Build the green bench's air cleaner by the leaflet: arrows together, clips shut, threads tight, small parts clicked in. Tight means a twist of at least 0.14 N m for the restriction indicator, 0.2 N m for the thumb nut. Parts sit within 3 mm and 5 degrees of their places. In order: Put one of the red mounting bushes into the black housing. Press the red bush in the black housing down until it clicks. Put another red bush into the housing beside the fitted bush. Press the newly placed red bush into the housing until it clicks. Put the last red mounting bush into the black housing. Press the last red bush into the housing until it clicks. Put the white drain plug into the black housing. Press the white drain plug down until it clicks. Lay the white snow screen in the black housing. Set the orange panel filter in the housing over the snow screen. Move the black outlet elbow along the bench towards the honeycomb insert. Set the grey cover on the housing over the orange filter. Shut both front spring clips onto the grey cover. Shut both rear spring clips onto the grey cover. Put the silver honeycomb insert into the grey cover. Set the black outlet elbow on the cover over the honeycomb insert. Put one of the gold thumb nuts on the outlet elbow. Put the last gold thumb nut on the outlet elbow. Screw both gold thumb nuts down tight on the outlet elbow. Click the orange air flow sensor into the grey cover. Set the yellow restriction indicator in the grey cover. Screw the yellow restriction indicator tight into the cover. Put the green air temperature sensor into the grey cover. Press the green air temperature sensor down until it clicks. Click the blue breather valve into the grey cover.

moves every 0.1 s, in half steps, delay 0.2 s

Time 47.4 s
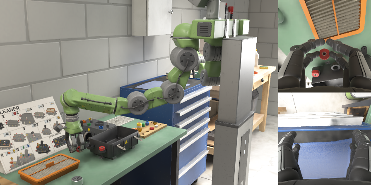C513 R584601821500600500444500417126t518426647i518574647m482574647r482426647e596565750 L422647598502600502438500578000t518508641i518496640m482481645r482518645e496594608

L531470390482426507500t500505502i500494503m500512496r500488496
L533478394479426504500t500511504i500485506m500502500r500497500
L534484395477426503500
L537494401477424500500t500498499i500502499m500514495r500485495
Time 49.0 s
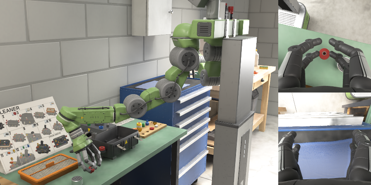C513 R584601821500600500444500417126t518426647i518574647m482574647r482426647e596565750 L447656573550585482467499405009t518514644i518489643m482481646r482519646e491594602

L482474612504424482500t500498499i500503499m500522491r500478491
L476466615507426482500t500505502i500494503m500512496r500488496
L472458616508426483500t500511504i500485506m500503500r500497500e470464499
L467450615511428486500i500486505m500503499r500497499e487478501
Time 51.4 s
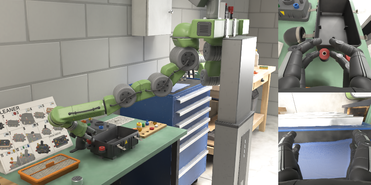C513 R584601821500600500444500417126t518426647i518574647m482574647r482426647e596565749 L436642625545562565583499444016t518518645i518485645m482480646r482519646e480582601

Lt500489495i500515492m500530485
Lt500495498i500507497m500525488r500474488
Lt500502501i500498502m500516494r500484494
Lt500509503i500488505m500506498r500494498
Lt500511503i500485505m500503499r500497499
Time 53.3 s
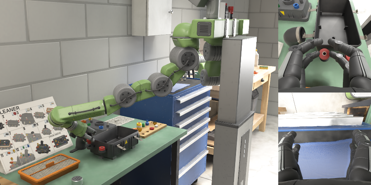C513 R584601821500600500444500417126t518426647i518574647m482574647r482426647e596565749 L436642625545562565583499444000t518508641i518496640m482481645r482518646e480582601

L506506500t500502501i500498502m500516495r500484494
L506510500t500509504i500488505m500506499r500494498
L506512500t500511504i500486506m500503500r500497500
L503512500t500505501i500493502m500508497r500492497
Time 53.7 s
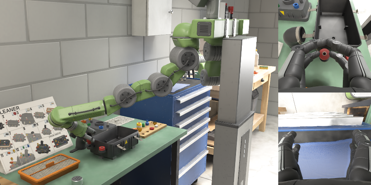C513 R584601821500600500444500417126t518426647i518574647m482574647r482426647e596565749 L436642625545562565583499444000t518509642i518496640m482481645r482518646e481583601

L503514500t500491496i500511494m500521491r500479491
L501516499t500481491i500525486m500531484r500468484
L504514499t500485493i500521489m500530485r500469485
L501508499t500492496i500512494
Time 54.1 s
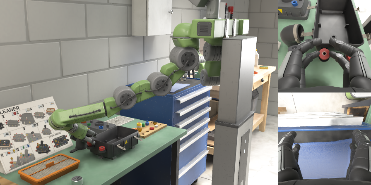C513 R584601821500600500444500417126t518426647i518574647m482574647r482426647e596565749 L436645626545562565583499444010t518515644i518489643m482481646r482519646e481585601

L503504500t500498500i500503500m500522491r500478491
Lt500505502i500494503m500512496r500488496
Lt500511504i500485506m500503500r500498500
hold
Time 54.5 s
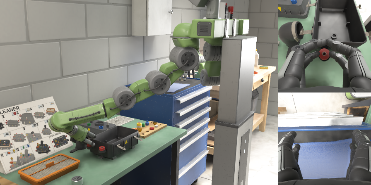C513 R584601821500600500444500417126t518426647i518574647m482574647r482426647e596565749 L436648625545562565583500444000t518508641i518497640m482481645r482518645e480585600

Lt500498499i500501499m500515495r500485495
Lt500486494i500519490m500526488r500473488
Lt500482492i500525487m500531485r500469485
L504500499t500488495i500517492
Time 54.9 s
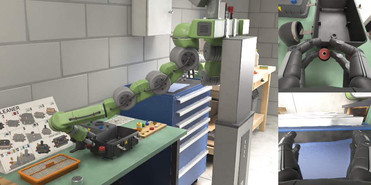C513 R584601821500600500444500417126t518426647i518574647m482574647r482426647e596565749 L436648626544562565583500444015t518517645i518485644m482481646r482519646e480585601

Lt500495498i500508497m500526488r500473488
Lt500502501i500498502m500517494r500483494
Lt500508503i500489505m500507498r500493498
Lt500511503i500485505m500503499r500497499
Lt500505502i500493503m500508498r500492498
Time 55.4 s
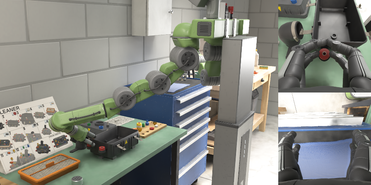C513 R584601821500600500444500417126t518426647i518574647m482574647r482426647e596565749 L436648626544562565583500444000t518509642i518497640m482481646r482518646e480585601

Lt500492497i500511495m500521492r500479492
Lt500481492i500525487m500531485r500469485
Lt500484493i500521488
Lt500492496i500512493r500470485
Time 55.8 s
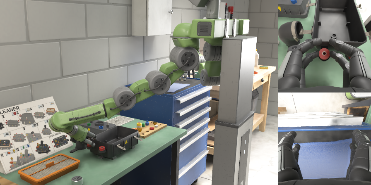C513 R584601821500600500444500417126t518426647i518574647m482574647r482426647e596565749 L436648625544562565583500444010t518515644i518489644m482481646r482519646e480585601

Lt500498499i500503499m500522491r500478491
Lt500505502i500494503m500512496r500488496
Lt500511504i500485506m500503500r500497500
Lr500497499
Lt500499499i500500499m500514495r500487495
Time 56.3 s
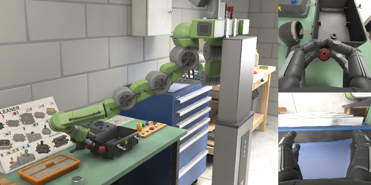C513 R584601821500600500444500417126t518426647i518574647m482574647r482426647e596565749 L436648625544562565583500444000t518511643i518495641m482481646r482518646e480585601

Lt500486494i500518491m500526489r500475489
Lt500482492i500525487m500531485r500469485
Li500518491r500470485
Lt500494497i500509496m500528487r500473487
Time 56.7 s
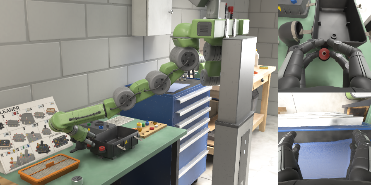C513 R584601821500600500444500417126t518426647i518574647m482574647r482426647e596565749 L436648625544562565583500444000t518509641i518496640m482481646r482518646e480585601

Lt500501500i500499501m500518493r500482493
Lt500508503i500490505m500508498r500492498
Lt500511504i500485506m500503500r500497500
Lt500506502i500491503m500507498r500493498
Lt500493497i500509495m500520492r500481492
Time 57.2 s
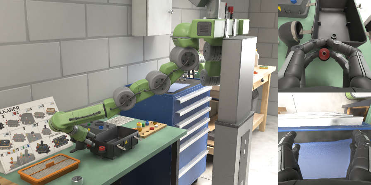C513 R584601821500600500444500417126t518426647i518574647m482574647r482426647e596565749 L436648625544562565583500444004t518513643i518492642m482481646r482519646e480585601

Lt500482492i500524487m500531485r500470485
Lt500484493m500531485r500470485
Lt500491496i500512494
Lt500497499i500504499m500523490r500477490
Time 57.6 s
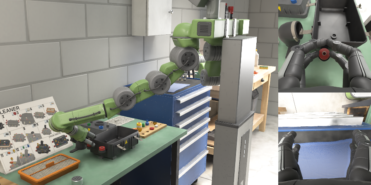C513 R584601821500600500444500417126t518426647i518574647m482574647r482426647e596565749 L436648625545562565583500444000t518508641i518497639m482481646r482518646e480585601

Lt500504502i500495503m500513495r500487495
Lt500511504i500486506m500503499r500497499
Li500486505
Lt500500499i500499500m500514496r500487496
Lt500487494i500518491m500526489r500475489
Lt500482492i500525487m500531485r500469485
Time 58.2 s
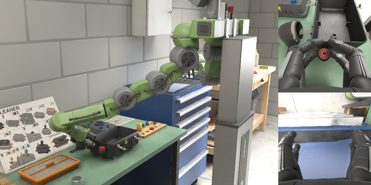C513 R584601821500600500444500417126t518426647i518574647m482574647r482426647e596565749 L436648625544562565583500444014t518517645i518487644m482480646r482519646e480585601

Li500518491
Lt500494498i500509496m500527487r500473487
Lt500501501i500499501m500518493r500482493
Lt500508503i500490504m500508497r500492497
Lt500511503i500485505m500503499r500497499
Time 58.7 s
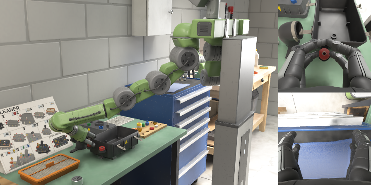C513 R584601821500600500444500417126t518426647i518574647m482574647r482426647e596565749 L436648625545562565583500444000t518508642i518497640m482481646r482518646e480585601

L503498500t500511503i500486505m500501500r500499500
L503496500t500510502i500487503m500497500r500503500
Lt500508502i500489502m500494501r500507501
Lt500506501i500491501m500494500
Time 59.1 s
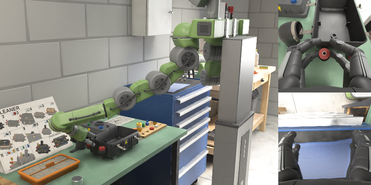C513 R584601821500600500444500417126t518426647i518574647m482574647r482426647e596565749 L436648625545562565583500444024t518521645i518481646m482479646r482520646e480585601

hold
Lt500501500i500498500m500498500r500502500
hold
hold
